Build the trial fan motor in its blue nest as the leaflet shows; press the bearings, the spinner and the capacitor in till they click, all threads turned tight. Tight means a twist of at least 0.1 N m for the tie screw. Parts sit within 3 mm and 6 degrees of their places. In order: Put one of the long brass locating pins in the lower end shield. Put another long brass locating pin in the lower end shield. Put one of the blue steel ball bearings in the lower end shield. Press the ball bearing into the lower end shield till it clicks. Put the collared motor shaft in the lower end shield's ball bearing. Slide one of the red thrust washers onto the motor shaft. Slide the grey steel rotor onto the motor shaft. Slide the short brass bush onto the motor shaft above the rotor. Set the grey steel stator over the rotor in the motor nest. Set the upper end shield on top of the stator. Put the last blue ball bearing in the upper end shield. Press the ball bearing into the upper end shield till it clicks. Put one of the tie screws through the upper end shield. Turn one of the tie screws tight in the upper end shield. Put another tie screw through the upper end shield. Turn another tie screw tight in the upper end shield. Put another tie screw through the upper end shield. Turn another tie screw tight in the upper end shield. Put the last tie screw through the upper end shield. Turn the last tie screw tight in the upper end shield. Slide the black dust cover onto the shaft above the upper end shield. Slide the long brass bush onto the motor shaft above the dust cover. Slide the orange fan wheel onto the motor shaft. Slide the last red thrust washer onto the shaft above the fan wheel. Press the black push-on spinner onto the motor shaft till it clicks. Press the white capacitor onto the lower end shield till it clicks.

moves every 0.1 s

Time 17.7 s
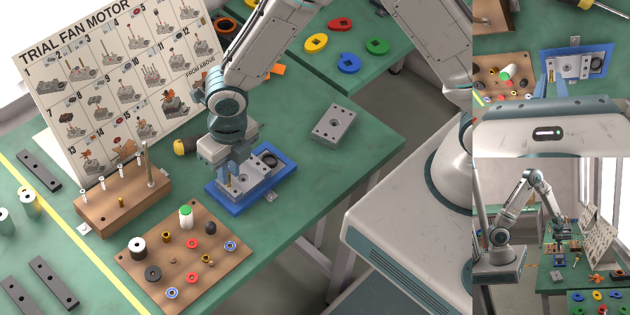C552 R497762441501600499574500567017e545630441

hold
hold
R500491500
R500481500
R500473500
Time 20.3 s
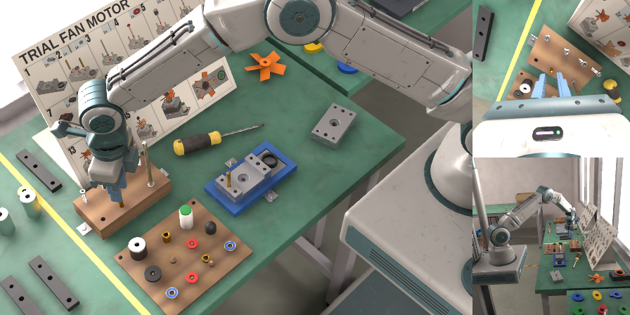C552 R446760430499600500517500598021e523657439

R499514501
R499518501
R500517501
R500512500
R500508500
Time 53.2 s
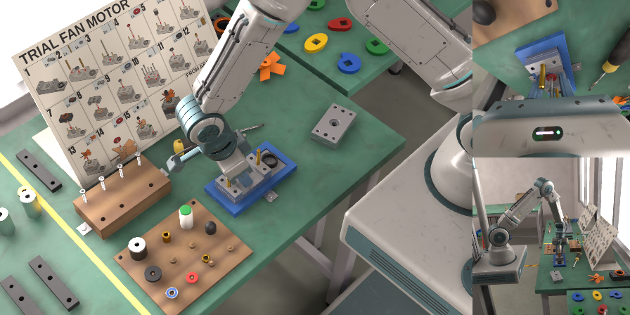C552 R505771448533593517454500589030e534644450

hold
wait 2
R500490500
R499478500
R497464497
R492457492
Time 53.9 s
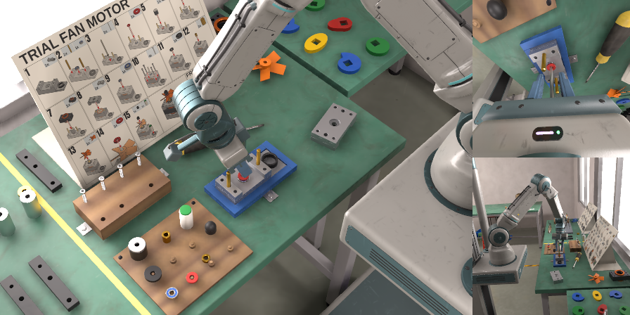C552 R503760447532593517454500589030e539639450

R480464483
R469479474
R462496468
R459506466500500500515
R459511466
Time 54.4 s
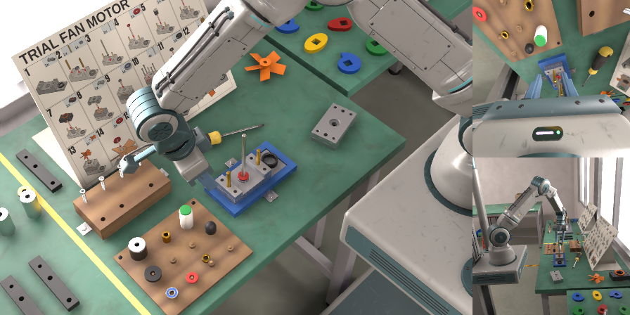C552 R485753432533593517454500589046e533642442

R460512466
R460512466500500500500
R460512466
R460512467
R463512470
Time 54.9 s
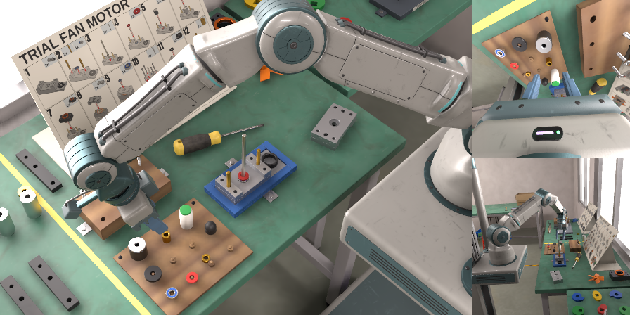C552 R463760413533593517454500589045e519663430

R472509477
R481506485
R490502493
R497501498
hold
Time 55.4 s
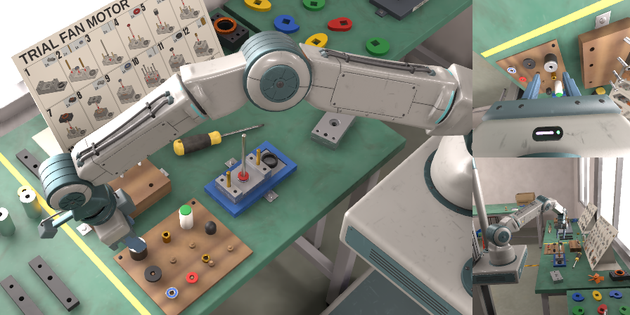C552 R455762408533593517454500589045e514674422

hold
R500508501
R500517500
R500522500
R500521500
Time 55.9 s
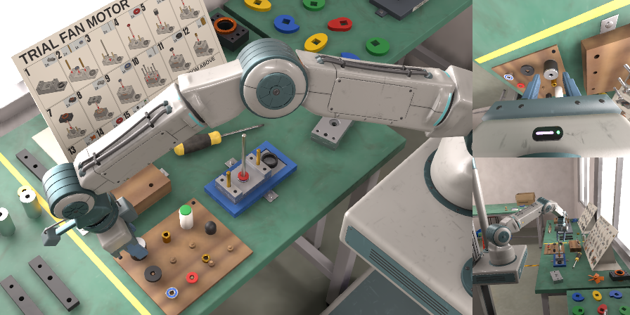C552 R455769408533593518454500589045e513678422

R500516500
R499509500
R500504500
hold
hold
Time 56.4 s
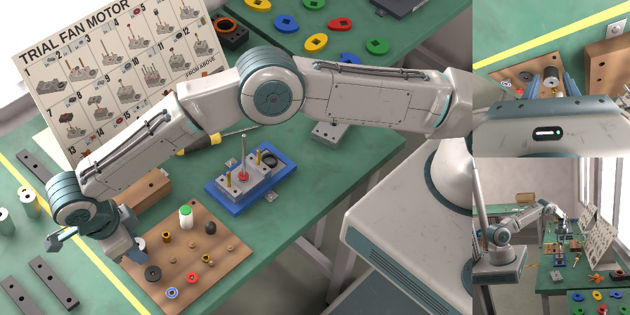C552 R455773408532593517454500589045e512681422

R500499500500500500460
R500500500500500500460
R500500501500500500468
hold
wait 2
R501492500e500497505
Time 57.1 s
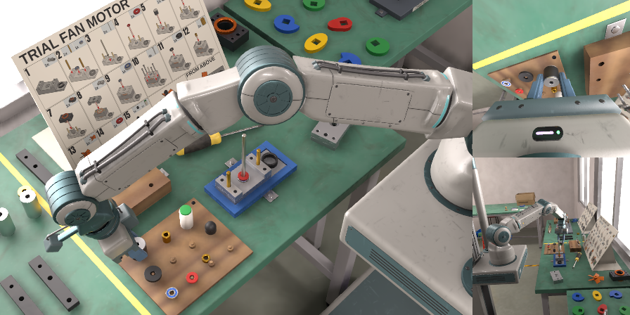C552 R455773408532593517454500589032e512681422

R502482501e503488506
R507470506
R515464511
R523465519
R529470524
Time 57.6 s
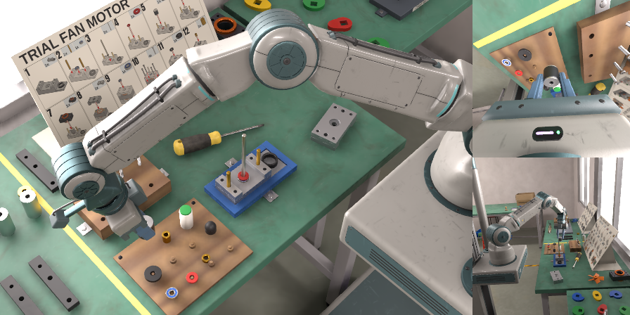C552 R461758413532593518453499589032e517665428

R532473526
R533473527
R533474528
R533474528
R533474527
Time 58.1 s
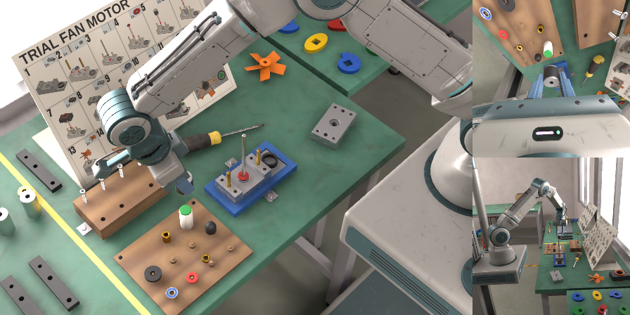C552 R479745427532593517454500589032e532643439

R533474527
R532474527
R532475527
R532479527
R531485525
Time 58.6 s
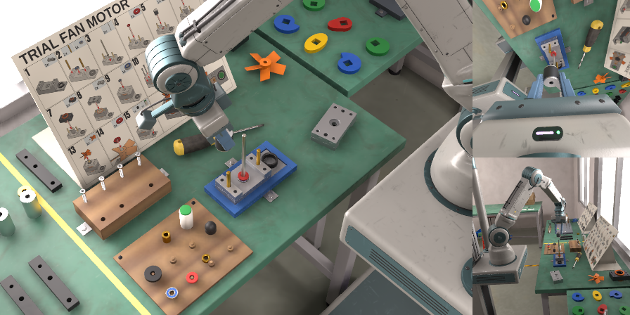C552 R497732442532593517454500589032e550627444

R523494519
R515502513
R507503506
hold
R500499500
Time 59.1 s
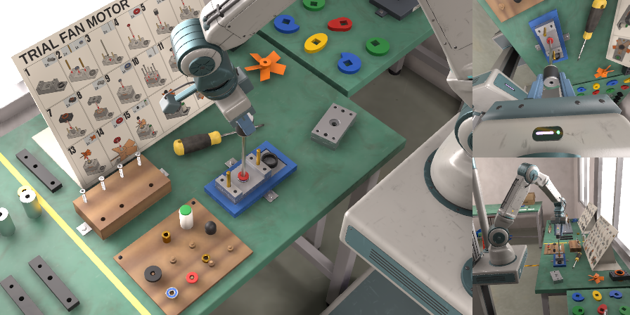C552 R505731447533593517454500589032e556624445

hold
hold
R501502500
R501504500
R501505500
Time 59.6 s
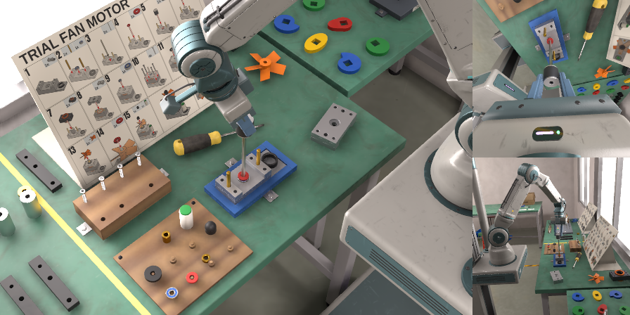C552 R505732448533593517454500589032e555624445

R501505500
R501505500
R500505500
R500504500
R500502500
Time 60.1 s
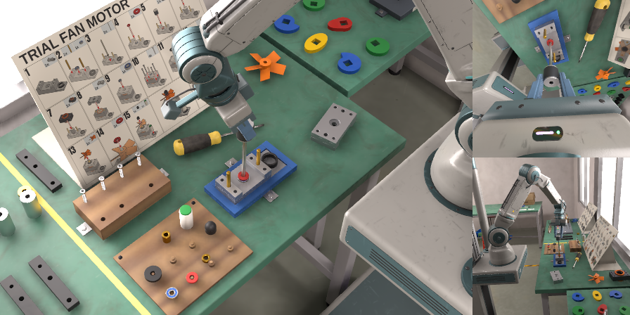C552 R505735448533593517454500589032e554625446

hold
hold
R500509500e495505505
R500520500
R500529501
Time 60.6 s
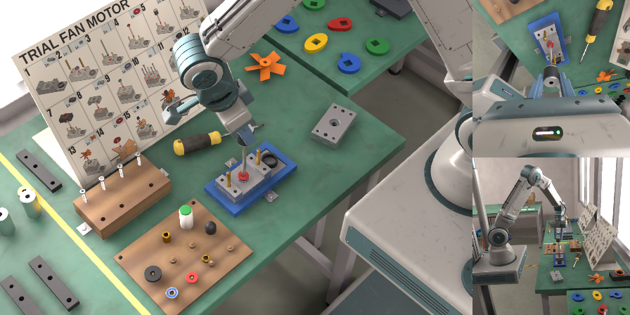C552 R505740448533593517454500589032e551627447

R500532500
R500534500
R500535500
R500533500
R500530500
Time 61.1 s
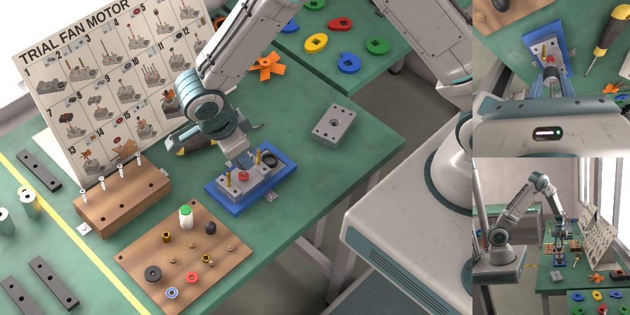C552 R505758448533593517454500589032e541636450

R500521500
R500512500
R500504500
hold
hold
R501500500500500500510
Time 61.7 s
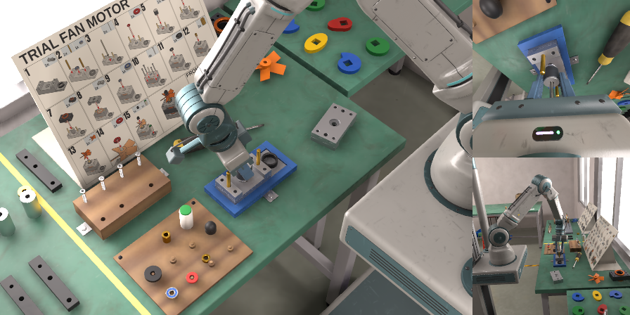C552 R505765448533593517454500589032e538640450

hold
hold
R500499500
hold
hold
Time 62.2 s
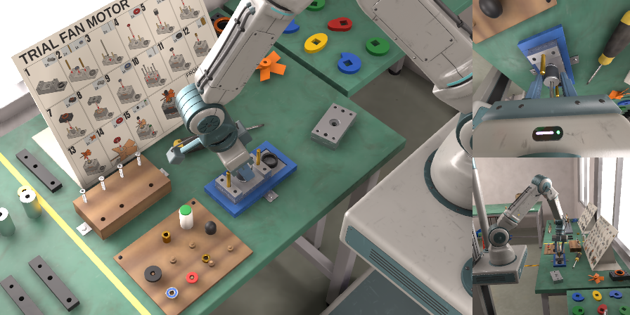C552 R505765448533593517454500589042e538640450

hold
hold
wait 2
R500492500
R500482500
R500474500
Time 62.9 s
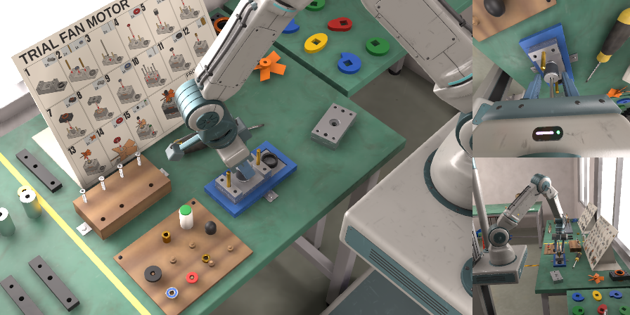C552 R505761448533593517454500589042e540638450

R497471498500501500500
R487475489500508500500
R476482480500515500500
R469489472500519499500
R466492467500522499500
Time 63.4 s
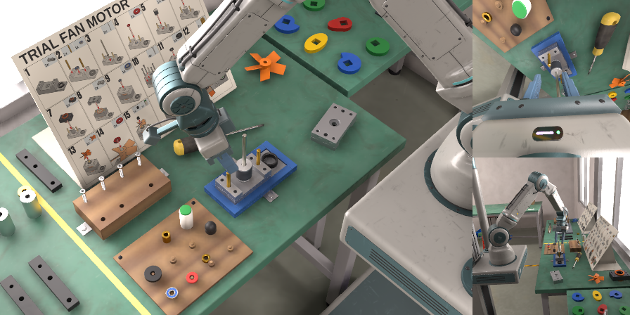C552 R496750440535593511472500596042e540637446

R468496463500525500500
R471499460500527500487
R477502456499529500500
R483507454499529500500
R495518458500527500500
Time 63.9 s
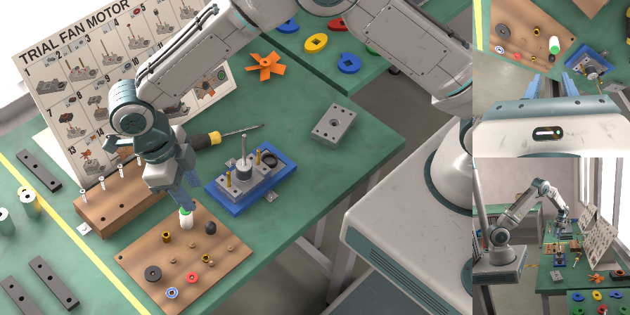C552 R481750418536593492522500597042e530645439

R505529464500524500500e492509494
R512535475499518501500
R515535485499513501500
R514528492500509500500
R510518495500506500500
